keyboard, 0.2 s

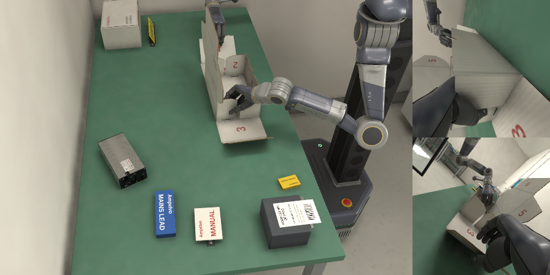R 41 952 1458, -3 91 -41, 19 -40 -90, 27, tips 15 25 125, 21 67 125, 4 66 125, -12 66 122, -27 74 110. L 80 979 1065, -64 76 -9, 16 1 -99, 0, tips 13 -41 124, 22 -54 127, 6 -53 125, -13 -51 122, -28 -50 109. Base. Camera 1019, -1 72 69, 100 1 0

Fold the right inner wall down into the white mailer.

R> r1 s3 i1 x2 index 0 -3 0 middle 0 -3 0 ring 0 -4 0 little 0 -1 0
